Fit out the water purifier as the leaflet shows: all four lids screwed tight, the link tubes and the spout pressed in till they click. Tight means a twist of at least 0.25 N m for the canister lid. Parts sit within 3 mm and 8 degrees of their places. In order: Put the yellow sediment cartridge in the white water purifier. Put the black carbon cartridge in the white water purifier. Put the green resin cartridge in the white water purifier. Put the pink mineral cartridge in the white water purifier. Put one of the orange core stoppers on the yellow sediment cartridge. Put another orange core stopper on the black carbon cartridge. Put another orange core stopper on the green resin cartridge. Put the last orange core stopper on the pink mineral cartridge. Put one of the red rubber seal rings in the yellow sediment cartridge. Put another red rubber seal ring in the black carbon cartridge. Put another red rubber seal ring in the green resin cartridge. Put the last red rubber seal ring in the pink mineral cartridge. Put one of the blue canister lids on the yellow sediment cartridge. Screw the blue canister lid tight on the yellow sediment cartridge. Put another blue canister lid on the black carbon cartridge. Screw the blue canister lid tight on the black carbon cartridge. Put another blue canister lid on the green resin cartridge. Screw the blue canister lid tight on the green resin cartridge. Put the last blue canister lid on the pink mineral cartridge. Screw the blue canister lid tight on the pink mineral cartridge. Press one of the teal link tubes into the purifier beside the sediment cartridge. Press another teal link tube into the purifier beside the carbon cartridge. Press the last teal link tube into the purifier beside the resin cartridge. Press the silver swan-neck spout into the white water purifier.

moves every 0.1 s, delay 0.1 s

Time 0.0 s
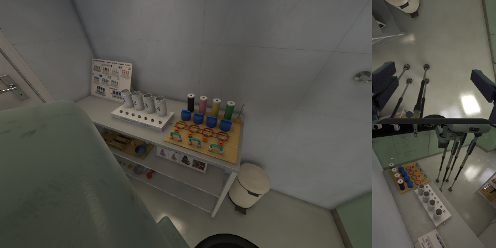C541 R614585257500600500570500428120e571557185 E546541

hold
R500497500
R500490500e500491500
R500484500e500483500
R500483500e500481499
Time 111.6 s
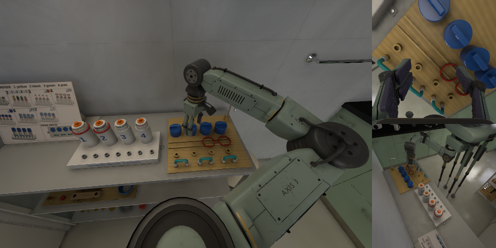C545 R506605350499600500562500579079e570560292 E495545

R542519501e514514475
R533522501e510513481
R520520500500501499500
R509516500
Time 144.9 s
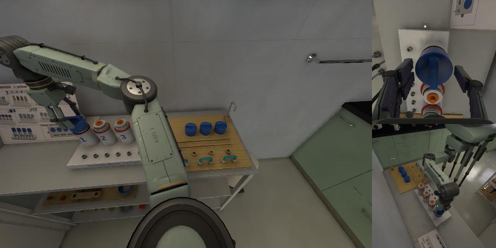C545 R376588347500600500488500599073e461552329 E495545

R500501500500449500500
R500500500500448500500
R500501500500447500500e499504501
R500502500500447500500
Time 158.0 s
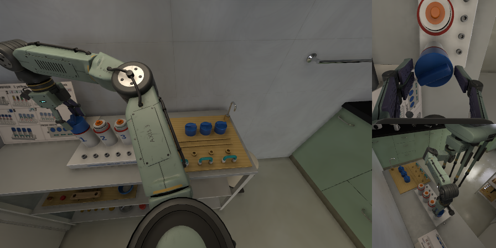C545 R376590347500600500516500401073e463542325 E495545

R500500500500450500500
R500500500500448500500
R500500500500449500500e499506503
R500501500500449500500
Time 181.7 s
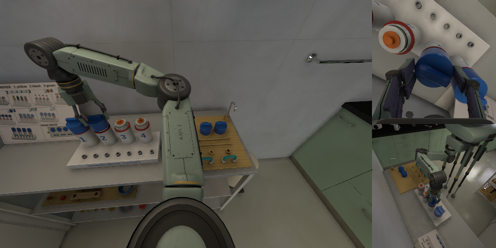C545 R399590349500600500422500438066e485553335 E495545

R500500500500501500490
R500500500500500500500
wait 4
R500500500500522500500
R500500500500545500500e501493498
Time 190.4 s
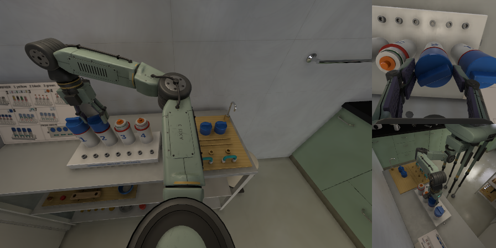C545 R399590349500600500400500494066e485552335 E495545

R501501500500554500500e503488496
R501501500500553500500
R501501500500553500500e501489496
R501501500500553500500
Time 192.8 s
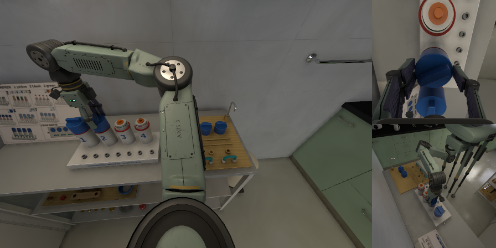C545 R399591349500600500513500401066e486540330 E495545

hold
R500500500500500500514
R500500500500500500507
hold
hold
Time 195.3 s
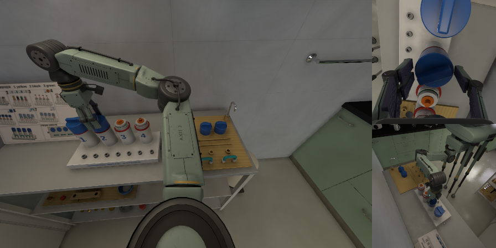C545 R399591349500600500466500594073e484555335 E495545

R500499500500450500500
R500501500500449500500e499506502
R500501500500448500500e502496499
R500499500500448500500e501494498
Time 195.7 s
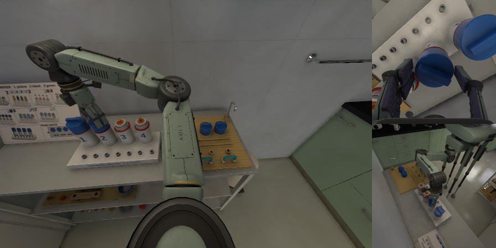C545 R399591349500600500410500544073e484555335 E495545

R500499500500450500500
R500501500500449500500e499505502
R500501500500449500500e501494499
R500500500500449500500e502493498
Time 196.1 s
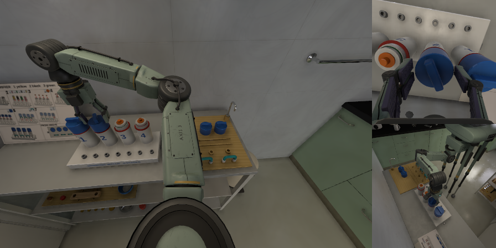C545 R399591349500600500405500467073e485555335 E495545

R500499500500460500500
R500500500500482500500
hold
hold
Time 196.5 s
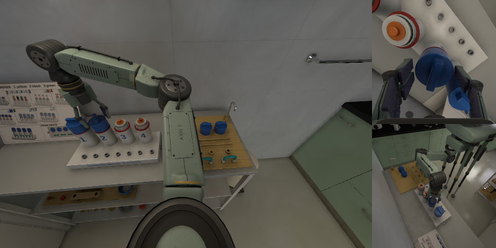C545 R399591349500600500436500423073e485554335 E495545

R500500500500501500460
R500500500500500500460
R500500500500500500460
R500500500500500500460
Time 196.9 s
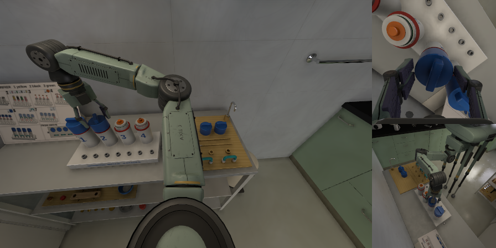C545 R399591349500600500437500422068e485554335 E495545

R500500500500500500490
R500500500500500500490
R500500500500500500490
hold
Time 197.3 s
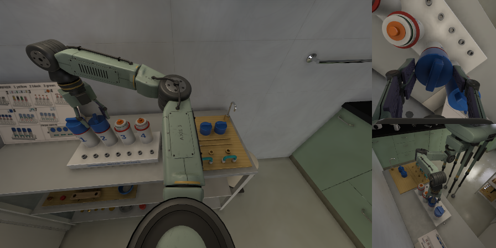C545 R399591349500600500437500422066e485554335 E495545

hold
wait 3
R500500500500524500500
R500500500500547500500e500493498
R500500500500555500500e503488496
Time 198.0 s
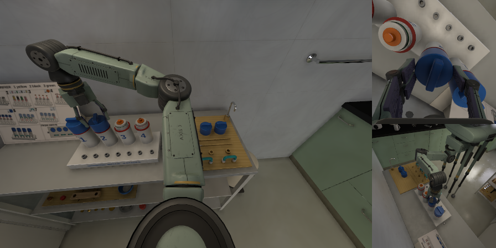C545 R399591349500600500427500432066e485554335 E495545

R500500500500554500500
R500500500500554500500e501491497
R500500500500554500500e502488496
R501500500500554500500
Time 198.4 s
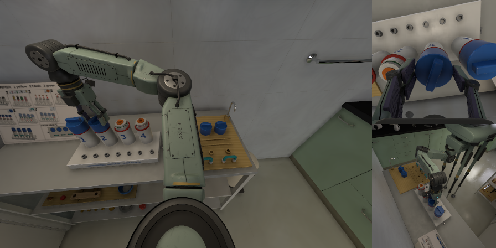C545 R399591349500600500402500519066e485549334 E495545

R501500500500555500500e502488495
R501500500500555500500
R501500500500554500500e501498499
R501500500500555500500
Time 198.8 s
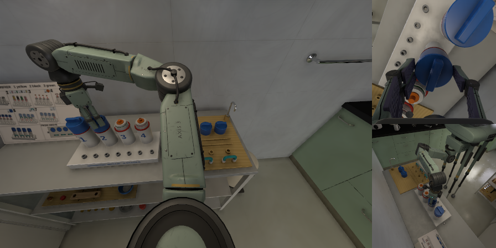C545 R399591349500600500440500580066e486544332 E495545

R501500500500555500500
R501500500500555500500e501502501
R501500500500555500500
R501500499500555500500e501501501
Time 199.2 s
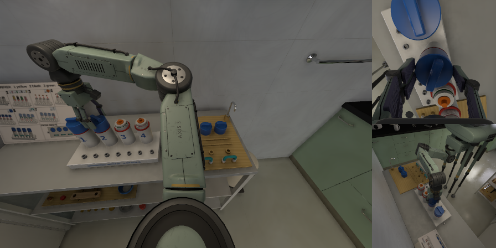C545 R399591349500600500530500595066e486544332 E495545

R501500499500554500500
R501500499500555500500
R501500499500554500500e501503501
R501500499500555499500
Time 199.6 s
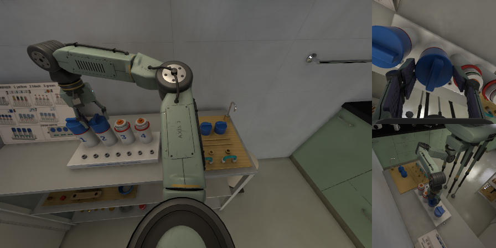C545 R399591349500600500591500542066e487543331 E495545

R501500499500555499500
R501500499500554500500e500502501
R500500499500555500500
R500500499500554500500e499505502
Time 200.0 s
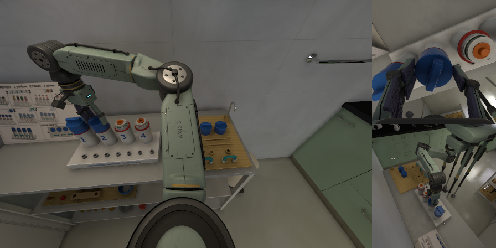C545 R399591349500600500592500461066e487544332 E495545

R500500499500553500500
R500500499500540500500
R500500499500527500500
R500500499500517500500
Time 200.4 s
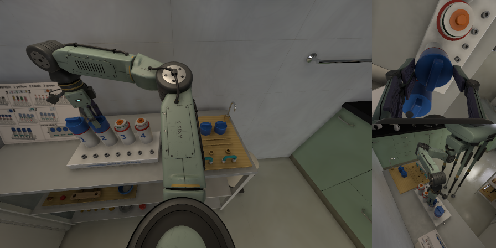C545 R399591349500600500550500414066e486544332 E495545

R500500500500512500500
R500500500500508500500
hold
hold
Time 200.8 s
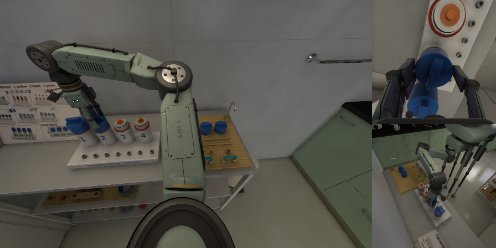C545 R399591349500600501534500406066e486543331 E495545

R500500500500502500514
R500500500500502500507
R501500500
hold
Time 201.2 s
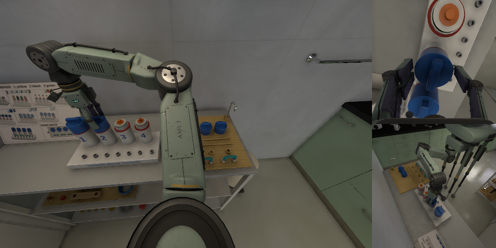C545 R399591349500600501532500405073e486543331 E495545

R500498500
R500491500
R502483500500498500460
R512478502500493500500
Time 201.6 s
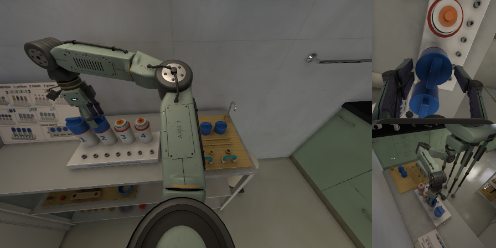C545 R399589349500600500532500405072e486543331 E495545

R525478505500487500500e521491497
R539486508499480500500e534497499
R547496509499475500500e542504500
R551503510500471500500
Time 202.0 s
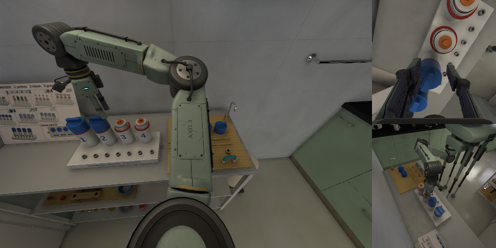C545 R412581351500600500554500416041e495540330 E495545

R551505510500468499500
R551506510500466499500
R551508509499464499500e542518496
R550508509499462499500e540517493
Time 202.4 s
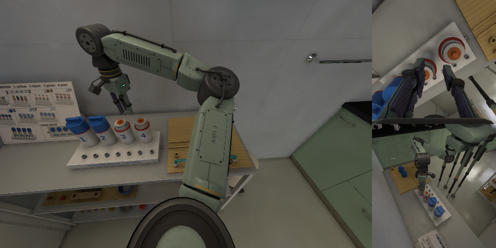C545 R432583355499600501584501446033e516546330 E495545

R551508510500460499500e540509487
R551508510500459499500e540506483
R550508509500460499500e537502480
R549509510499460499500e535500478
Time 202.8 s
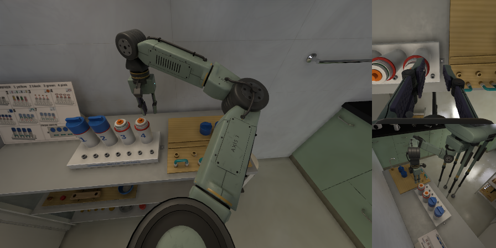C545 R457587360500600501599500511033e534551324 E495545

R550509510499459499500e533500477
R550509509500460500500e531505478
R550510509500460500500e529505477
R551510510500461499500e526507478
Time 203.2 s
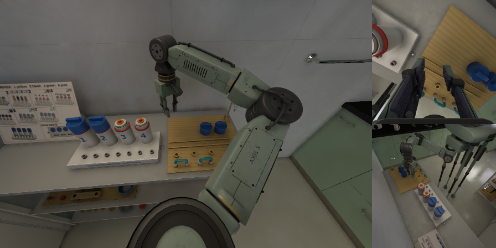C545 R476590363499600500580500560033e549553314 E495545

R549509510500463499500e522502478
R549510509500466500500e521505479
R550510509500468500500e520504478
R549513509500471499500e517503479
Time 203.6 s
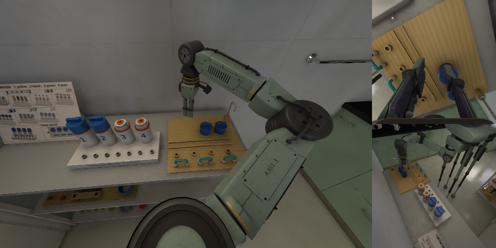C545 R501596368499600500530501595033e560555305 E495545

R546514509501474499500e515507482
R536517507501481500500e512513488
R526519505500486500500e509514492
R513517503500492499500
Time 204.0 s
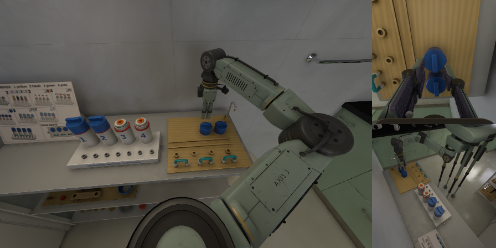C545 R519602372499600500496500600033e566559297 E495545

R504513501
R500507500
R500503500
hold
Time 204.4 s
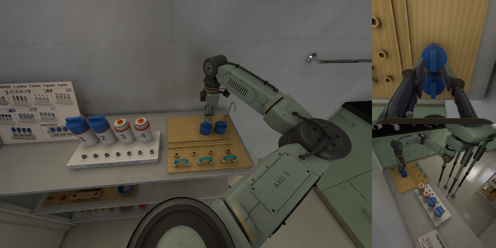C545 R522607372500600500491500600033e568562296 E495545

hold
hold
R500505500
R500512500
R500518500500501500500
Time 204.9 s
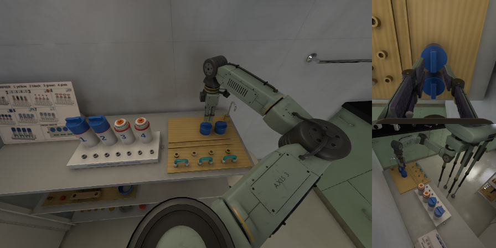C545 R522608372500600500491500600033e568563296 E495545

R500520499
R500519499e503508498
R500516500e501505500
R500512500e501503499
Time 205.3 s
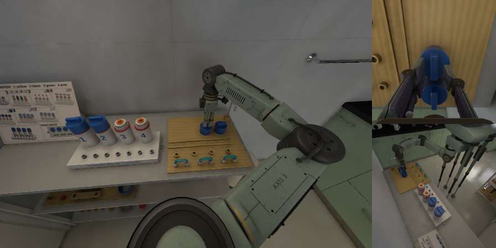C545 R522616372500600500492500600033e569567296 E495545

R500508500e501503499
hold
hold
R500500500500500500467
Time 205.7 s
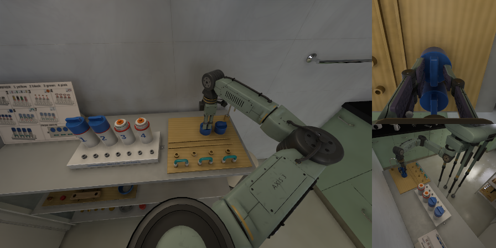C545 R522620372500600500492500600033e569569296 E495545

hold
hold
hold
hold
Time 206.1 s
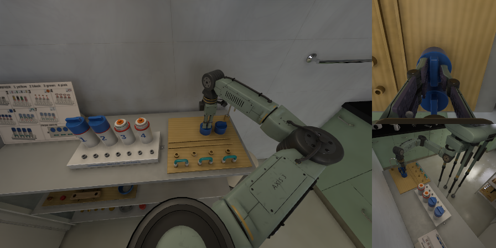C545 R522620372500600500492500600017e569569296 E495545

hold
hold
hold
hold
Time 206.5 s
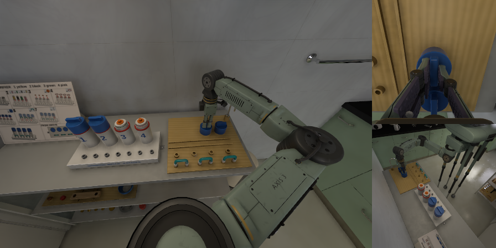C545 R522620372500600500492500600013e569569296 E495545

hold
R500491500
R498480500
R489468498
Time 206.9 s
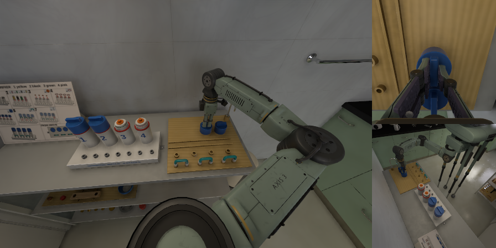C545 R522617372500600500492500600013e569568296 E495545

R479461495500499500500e491479507
R469462493e488477510
R461467492500499500500e485479513
R456473491e483483516
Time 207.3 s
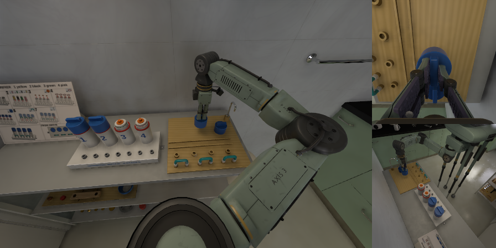C545 R511602370500600501491499600013e566560299 E495545

R454476491499498500500e481484517
R453477491e479484518
R453477490500498501500e477483517
R453477490500498501500e475483517
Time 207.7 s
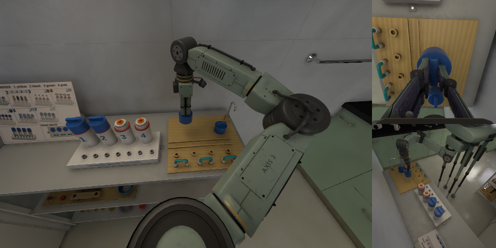C545 R491591365501600500489500599013e557552306 E495545

R454477490e473483517
R454478491500499500500e471483517
R454478491500498500500e469484516
R453477490500498501500e467484515
